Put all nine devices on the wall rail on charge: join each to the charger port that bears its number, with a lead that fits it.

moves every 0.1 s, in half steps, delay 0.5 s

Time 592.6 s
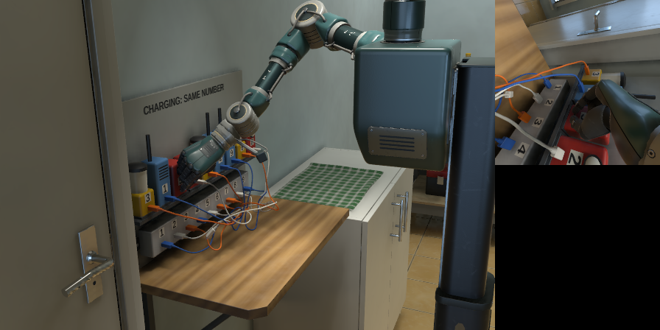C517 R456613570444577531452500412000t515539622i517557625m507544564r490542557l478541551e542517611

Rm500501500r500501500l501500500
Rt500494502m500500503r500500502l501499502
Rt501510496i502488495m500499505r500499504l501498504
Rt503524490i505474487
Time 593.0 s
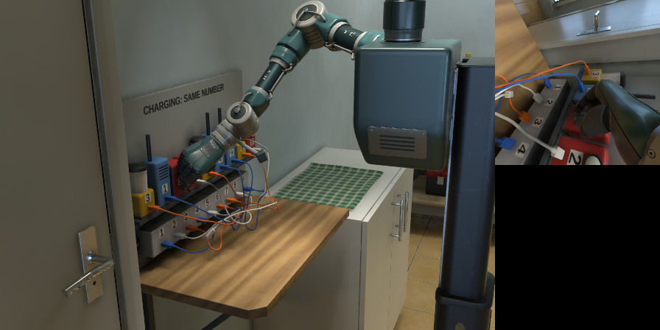C517 R456613570443577531452499412000t514546620i517554623m507544563r490542556l478542551e542517611

Rt504527488i505472485m499500500r500500501l500500501
Rt503518492i504481491m500500497r500501498l500501498
Rt503509496i503489496
Rt502500500i502497500m500500497r500501498l500501498
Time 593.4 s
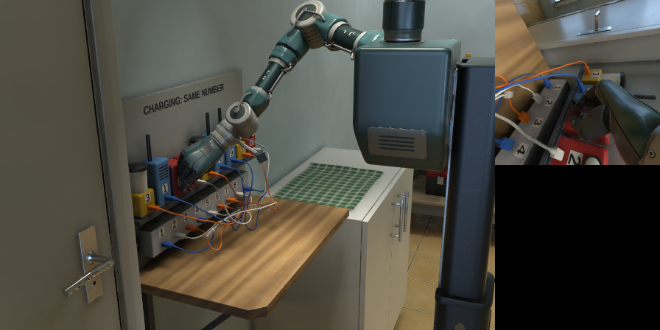C517 R456613570444577531452500412000t515538622i517561626m507545563r490543555l478542550e541517611

Rt501491502i500506502m500501497r500501498l500501498
Ri498506502m500501500r500501500l500501500
Ri499504502m500500503r500500502l501499502
Rt501511496i502488495m500499505r500499504l501499504
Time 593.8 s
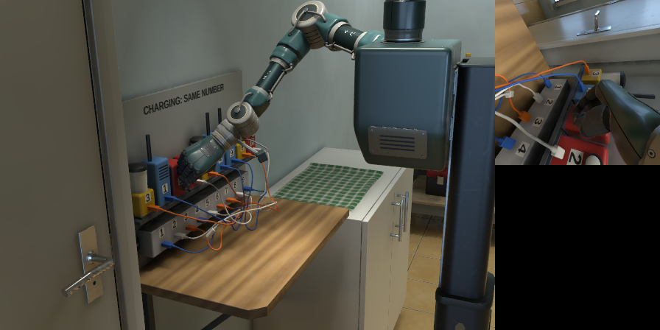C517 R456613570443577531452499412000t514546620i517553623m506544565r490542557l478541552e542517611

Rt503524490i504475487l501499503
Rt504527487i505473484m500500501r500500501l500500501
Rt503519491i503482490m500500497r500501498l500501498
Rt503510496i503490496
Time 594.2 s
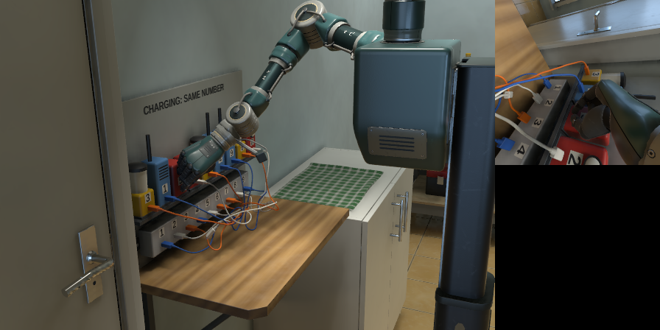C517 R456613569444577531452500412000t515539621i517558625m506545561r489543555l478542550e541517611

Rt502501500i501498500m500500497r500501498l500501498
Rt502492502i500507503m500501497r500501498l500501498
Rm500501500r500501500l500500501
Rt500495501i499503501m500500503r500499502l501499503
